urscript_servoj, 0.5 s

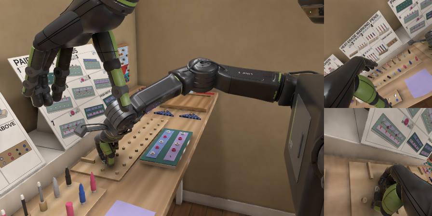R joints 98 1 -109 65 -112 84 -76, 606 -17 4, 0 0 -100, 80 -60 0, 9, tips 17 30 106, 18 64 108, 6 44 74, -10 40 66, -21 39 59. L joints -4 134 34 102 119 -70 34, 424 286 327, 0 0 -100, -100 0 0, 96, tips 15 12 123, 21 -106 124, 4 -106 125, -13 -107 122, -28 -104 102. Torso joints 328. Base. Camera 214 566 435, 31 -89 -34, -94 -33 0
servoj([1.7045, 0.0239, -1.8952, 1.1390, -1.9538, 1.4681, -1.3247]) # right
rq_move(231) # right
set_thumb([0.017, 0.030, 0.106]) # right
set_index([0.018, 0.064, 0.108]) # right
set_middle([0.006, 0.044, 0.074]) # right
set_ring([-0.010, 0.040, 0.066]) # right
set_little([-0.021, 0.039, 0.059]) # right
servoj([-0.0626, 2.3324, 0.5884, 1.7853, 2.0847, -1.2218, 0.5972]) # left
rq_move(0) # left
set_thumb([0.015, 0.012, 0.123]) # left
set_index([0.021, -0.106, 0.124]) # left
set_middle([0.004, -0.106, 0.125]) # left
set_ring([-0.013, -0.107, 0.122]) # left
set_little([-0.028, -0.104, 0.102]) # left
set_torso([0.328])
set_base([0.000, 0.000, 0.0000])

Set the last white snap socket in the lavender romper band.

servoj([1.7033, 0.0164, -1.8944, 1.1329, -1.9528, 1.4698, -1.3240]) # right
rq_move(235) # right
set_thumb([0.017, 0.033, 0.106]) # right
set_index([0.018, 0.062, 0.107]) # right
set_middle([0.007, 0.043, 0.074]) # right
set_ring([-0.010, 0.040, 0.065]) # right
set_little([-0.021, 0.040, 0.060]) # right
set_base([0.000, 0.000, 0.0003])
